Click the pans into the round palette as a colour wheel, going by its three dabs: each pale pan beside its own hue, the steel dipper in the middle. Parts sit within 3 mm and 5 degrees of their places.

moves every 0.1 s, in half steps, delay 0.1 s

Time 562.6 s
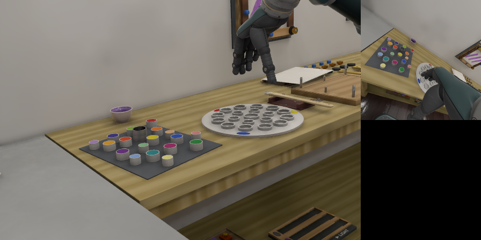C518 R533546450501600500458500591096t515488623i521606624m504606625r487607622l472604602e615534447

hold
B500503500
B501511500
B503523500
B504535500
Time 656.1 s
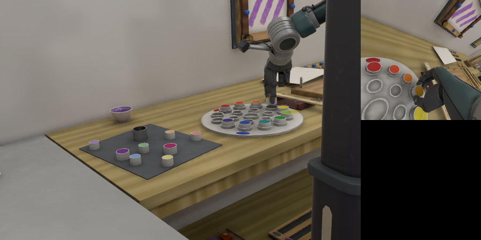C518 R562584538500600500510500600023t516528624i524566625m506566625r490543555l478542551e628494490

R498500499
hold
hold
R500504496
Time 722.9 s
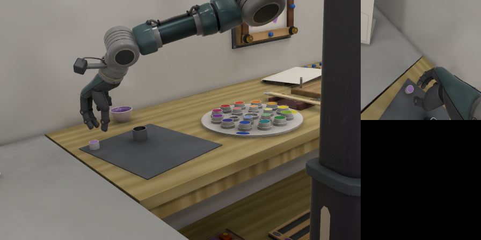C518 R440581487501600500424500565027t515526625i523568625m506567625r490540566l478539559e539509479

R488522493
R498514496
R503510499
hold
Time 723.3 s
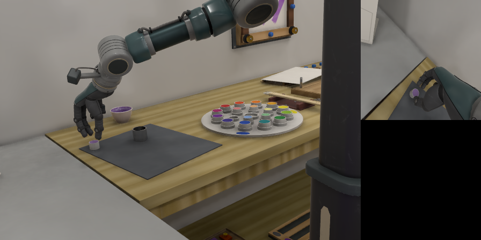C518 R439584487500600500424500565027t515526625i523568625m506567625r490540566l478539559e536510476

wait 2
R501500498
hold
R502508497
R504516498
R504522498
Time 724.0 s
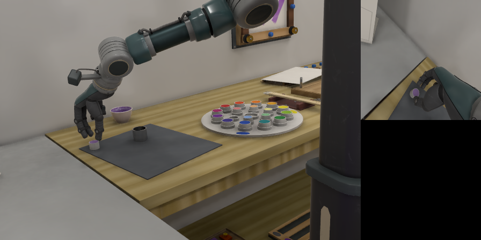C518 R439586487500600500424500565027t515526625i523568625m506567625r490540566l478539559e536510475

R501522498t500504500i500498500m500497500
R499516497t500506500i500496500m500495500
R501508498t500506500m500495500
Ri500496500m500496500
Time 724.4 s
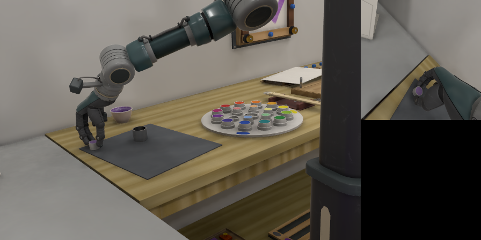C518 R439590486500600500424500565021t515529625i523566625m506564625r490540566l478539559e535511473

R503498499t500501499i500496500m500500499
R503488499t500509497i500498499m500496498
R504474500t501517495i499495498m500492497r500500497l501500498
R511456502500504500500t501518495i499495498e517490531
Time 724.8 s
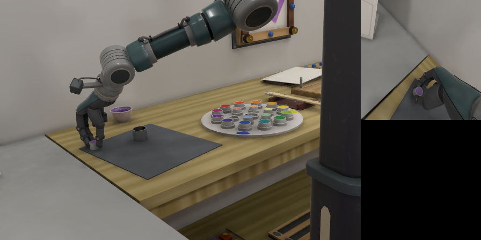C518 R439588487500600500424500565019t515530624i524564625m506564625r490540566l478539559e536511475

R524446507500508500500t501515495i499494498m500492497r500500497l501501497
R553448520500512500500r500500497
R582456530498514499500t501516495i499492498m500490496r500500497l501500498
R603470537498514499500t502519494i499491498r500500497l500500498
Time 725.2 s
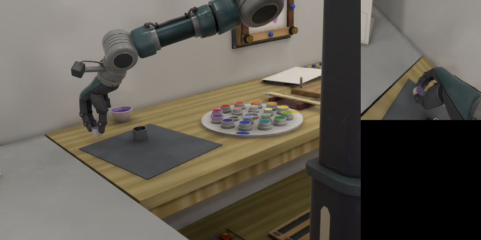C518 R446579489500600500428500569017t515532624i524564625m506564625r490540562l479540556e547511484

R611480540500512500500t502521493i499491497m499489495r500500497l500500498e602504548
R616492540500512500500l500500498e606500541
R616498540500512500500i498491497r500501497l500501498e605498534
R614502539498514499500l500501498e604498524
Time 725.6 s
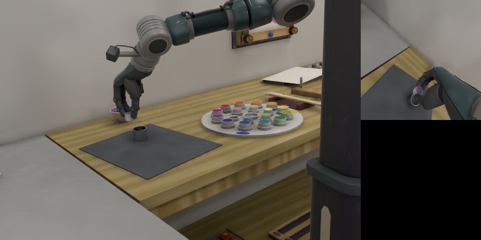C518 R468575497500600500435500576017t515532624i524564625m506563625r490540559l479540553e568511492

R613500541500514500500e603492518
R610498541501514498500e602486516
R611500540501512498500t501514496i499494498m500492497r499501499l500501499e601482510
R612502538498512499500e601480506
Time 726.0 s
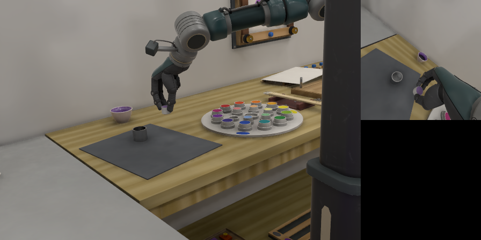C518 R488575505500600500441500581017t515532624i523564625m505563625r490541557l479541552e584510495

R613504541500514500500e599474500
R613506541500514500500r500502499
R610510539501512498500
R600514535501512498500
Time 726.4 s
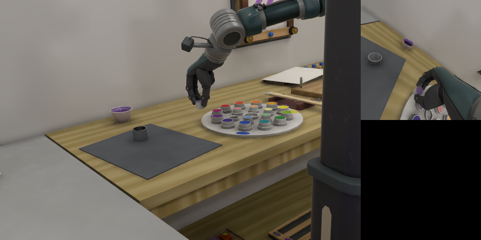C518 R514576514500600500450500586017t515531624i523564625m505563625r490543556l478542551e609504494

R583520528500512500500
R560526521500512500500e538486490
R539530513500510500500
R518526506501506498500
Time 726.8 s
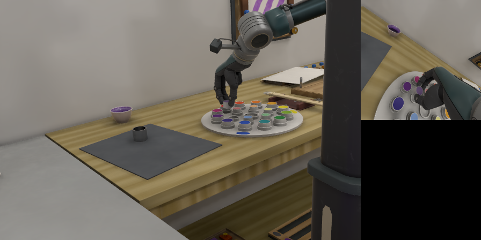C518 R530580519500600500457500590017t515531624i523564625m505563625r490543556l478542551e617501492

R507520500
R501512498
R499506497
hold
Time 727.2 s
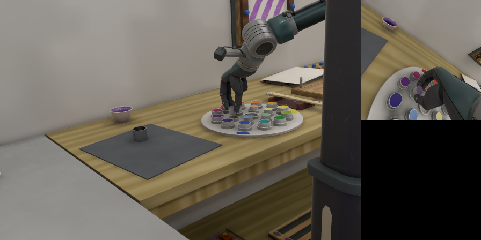C518 R531584520500600500458500591017t515531624i523564625m505563625r490543556l478542551e617502491

hold
hold
R500506496
R501514494
R501518494
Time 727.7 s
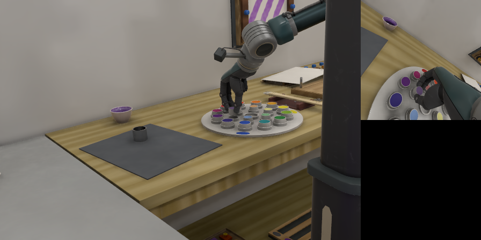C518 R531585520500600500458500591017t515531624i523564625m505563625r490543556l478542551e617503490

R499516497t500511497i499495499m500494498
R497510498t500504499i500498499m500498499
R499508497t500499500i500501500m500501500
R499502497t500499500i500501500m500501500
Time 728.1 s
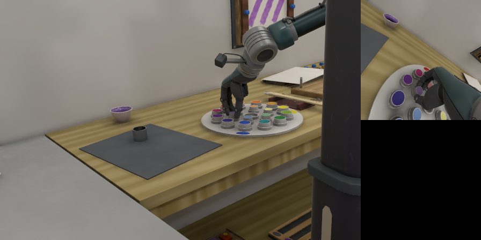C518 R531588519500600500458500591018t515531624i523564625m505564625r490543556l478542551e616504490

Rt500498500i500502500m500502500
R499498497t500498500i500503500m500503500
R500492500t500497500i500503500m500504500
R499480502502500501500i500502500
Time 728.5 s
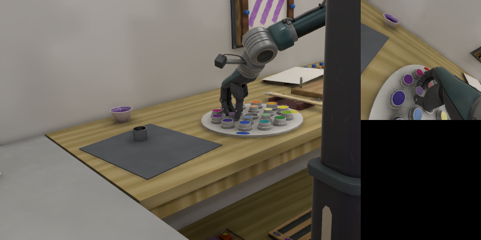C518 R531588519500600500458500591022t515529625i523567625m505565625r490543556l478542551e616504490

R497472505505500503500t500497500i500500501r500498504l501498502
R491478516510500506500l500499503
R488490528513500505500t500499500m501500500r500498507l501498506
R491510523510500503500r500500504l500499504
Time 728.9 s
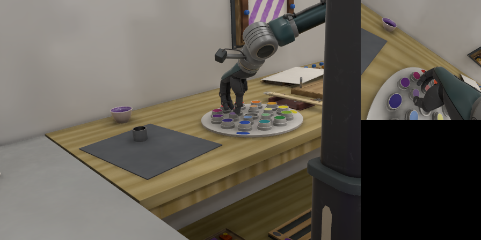C518 R530584522498600505458495591028t515525624i523568626m505569625r490541559l478541553e617504490

R496524511r500500504e491508499
R499530502502500501500r500500502l500500502e491506499
R504534500r500500502
R504536500
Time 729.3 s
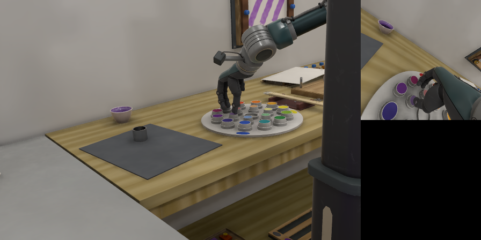C518 R529584525496600508458491590029t513524624i523568626m506568625r490541564l478540557e616504490

Rr500499501l500500501
Rt503501501r500499501
hold
hold
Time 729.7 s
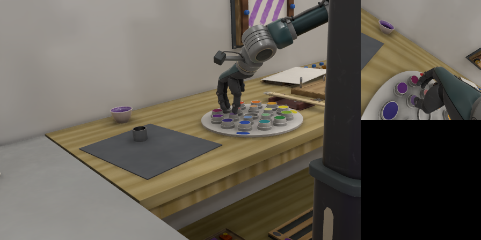C518 R529585525496600507458492590029t513524624i523568626m506568625r490541565l478540559e615504491

R506512501t504502501
R503490499t504498501i500504499m500504500l501500501
R487472495503498499500t503494501i500506499m500505500r500500501
R466458483502494501500i500505500
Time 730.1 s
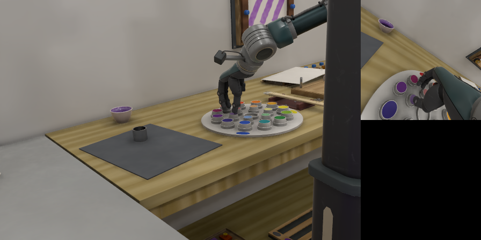C518 R530584525497600507458493591031t517524625i523569625m506570625r490540565l479539559e616503491

R439460469500490500500t499497500
R420470458498490499500t498499500e449512516
R408482455499490497500e430518517
R407490457499490497500
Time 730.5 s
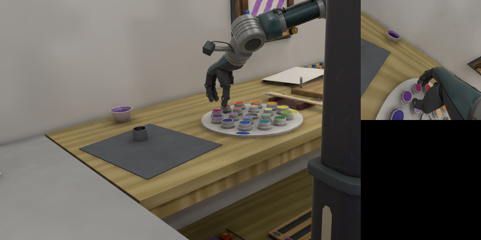C518 R517577519497600505453494588038t516520625i523573625m506573625r490540566l479539560e607505494

R407494457497490498500
R407496457497490498500
R407498457498490499500e418518501
R408500455498490499500e415514499
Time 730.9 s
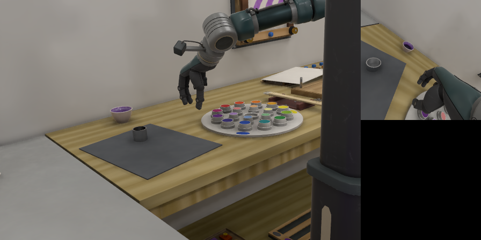C518 R498576511498600504447496585039t515520625i523573625m506573625r490540566l479539560e591510494

R407502457498490499500e414512496
R408504455497490498500
R411504457497490498500
R418506461497490498500
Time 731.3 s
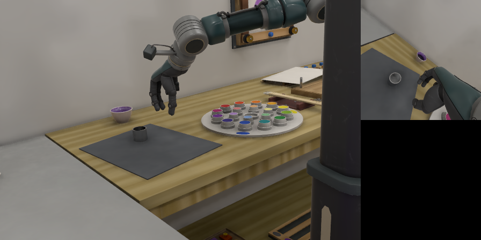C518 R480577503499600501441499581039t515520625i523573625m506573625r490540566l479539560e574512492

R433510468498490499500
R451514476e451500488
R474516485500496500500
R488514493
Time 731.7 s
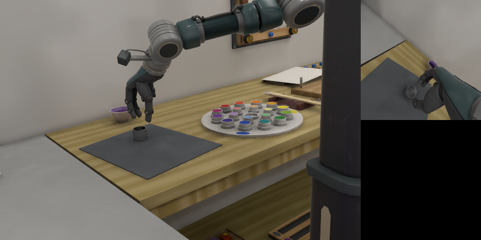C518 R468579498500600500437500577039t515520625i523573625m506573625r490540566l479539560e564513489

R498512496
hold
hold
hold
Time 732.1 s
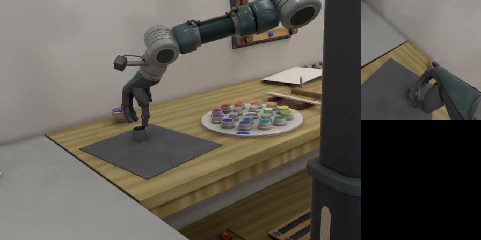C518 R467581497500600500436500577039t515520625i523573625m506573625r490540566l479539560e563513489

R499510497
R500520496
R500526496
R501524498t500504500i500497500m500498501
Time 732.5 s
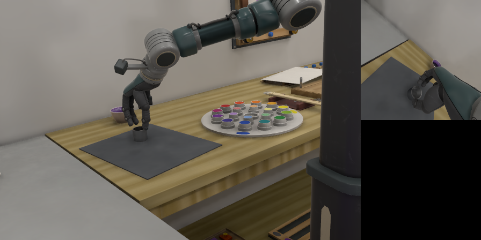C518 R467584497500600500436500577039t515520625i523573625m506573625r490540566l479539560e563514487

R500518500t500507500i500495500m500496501
Ri500495500m500495500
Rt500504499i500498500m500498499
R499498497t501512497i500495499m500496498r500500498l500500498
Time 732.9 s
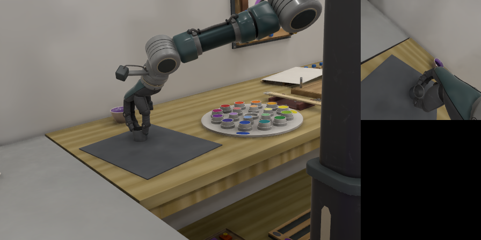C518 R467586497500600500436500577032t515523625i524570626m506570626r490540566l479539560e563515487

R499488497t502520494i499491497m499493497r500500497
R501474498500502500500t502521494i499489497m499491497l501500497
R511456502500506500500t502521494i498488497m500489497r500500497
R525446505500512500500r500500497l501500498
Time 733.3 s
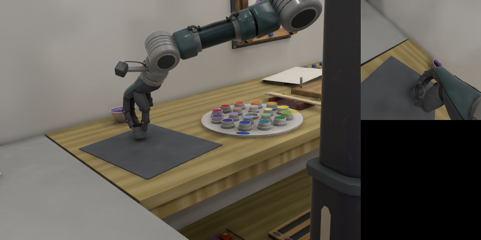C518 R468582497500600500437500578029t516526624i524570625m506570625r490540563l479540557e564514488

R553448517500516500500m500490497l500500498e548486526
R580458526500518500500r500500497l500500498e569486529
R599472532500518500500e587488525
R604482533500518500500r500500497l500501498e591490514
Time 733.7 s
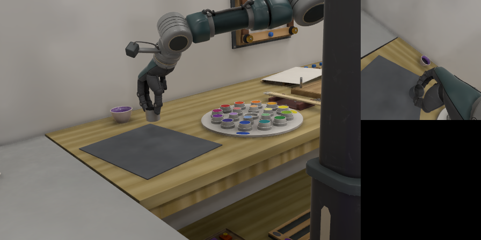C518 R482573502500600500447500585029t516525624i524570625m506569625r490540560l479540554e577512493

R604490533500518500500e592488510
R604496533501518498500e590484504
R604502533499518497500t501518495i499489497m500492497r500501498l500501498e590482501
R604500533500516500500t501514497i499491498m500493498e589478499
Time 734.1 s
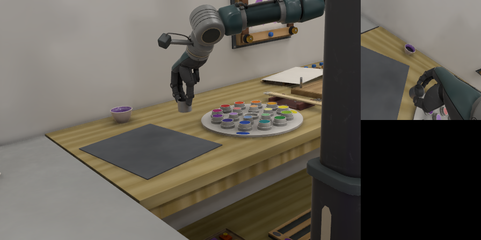C518 R503572509500600500458500591029t516525624i524570625m506569625r490540558l479541553e595509494

R604500533500516500500e588476496
R605502531500518500500m500494498r499501499e587472490
R604506533500518500500t501515496r499502499e581468487
R601510533500518500500e578468485
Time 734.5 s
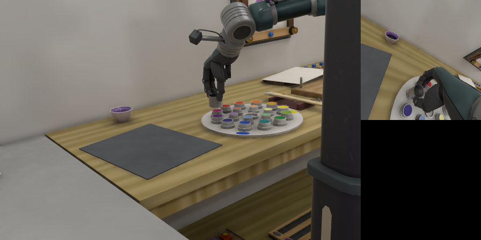C518 R521572515499600500468500595030t515525624i524570625m506569625r490541556l478541551e609506493

R596514530501518498500e566472486
R583518525499518497500
R562526517499514497500
R539528513500512500500
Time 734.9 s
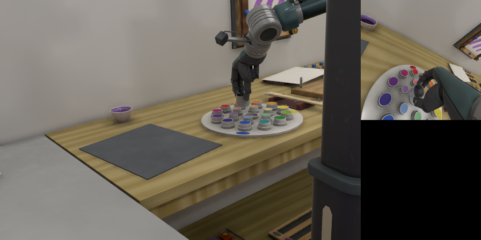C518 R541576521500600500480500598030t515525624i524570625m506569625r490543556l478541551e623500489

R519526504
R506520501
R499512497
R499506497
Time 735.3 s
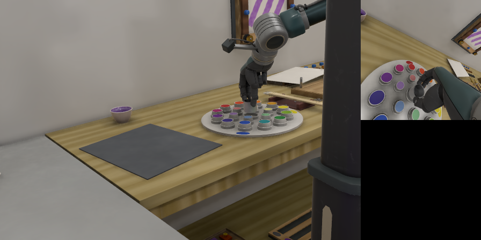C518 R544580522500600500483500599030t515525624i524570625m506569625r490543556l478541551e624500488

hold
hold
hold
R499506497
R499512497
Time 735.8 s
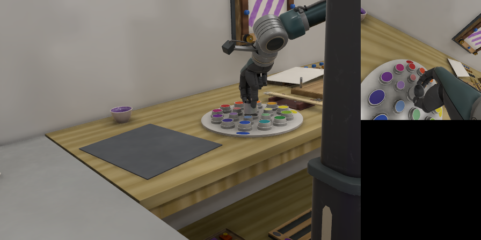C518 R544581522500600500483500599030t515525624i524570625m506569625r490543556l478541551e624501488

R499516497
R499514497t500512498i499493499m500496499
R501512498t500504500i500498500m500498500
R499510497t501500500i500501500m500501500
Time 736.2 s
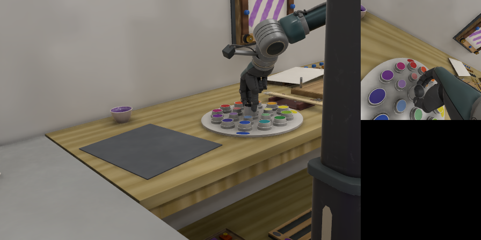C518 R544584522500600500483500599031t514524625i524569625m506569625r490543556l478541551e623502487

Rt501500500i500502500m500502500
R497502498t501499500i500503500m500503500
R498496499t501499500i500503500m500503500
R499490497t501497499i500504500m500503500
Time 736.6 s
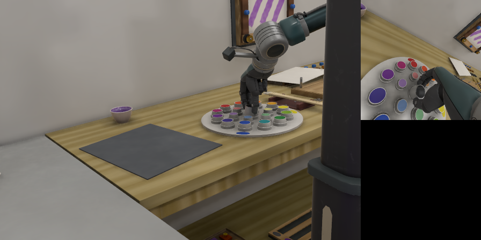C518 R544585522500600500483500599035t515522625i524572625m506572625r490543556l478541551e623503487

R499480497498500499500i500502500
R499474497t500505500i500497500m500497500r500498510l501498508
R501474498498500499500t500509500i500490500m500491500
R501482498t500502500i500499500m500499500
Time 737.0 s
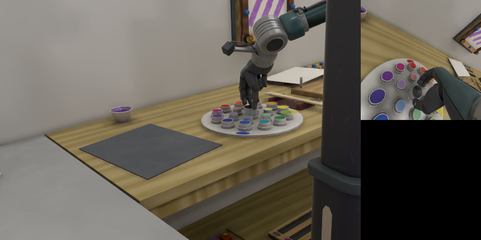C518 R544581522500600499483501599035t515522624i524572625m506572625r490541560l479540555e624501487

R499488497t500509498i499495499m500495499r500500501l500500501
Rt500503500i500496500m500496500r500500501l500500501
Rt500503500i500495500m500495500
Rt500501501i500496500m500496500
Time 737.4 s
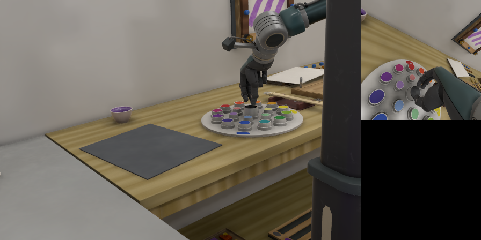C518 R544579522501600499483502599021t515529624i524565625m506565625r490540566l479539559e625500488

Rt500503499
R499502497t501511497i499495498m500495498r500500498l500500498
R499504497t499500500i500501500m501500500r500499500l501500500
Rt500505499i500497499m500497499r500500499l500500499
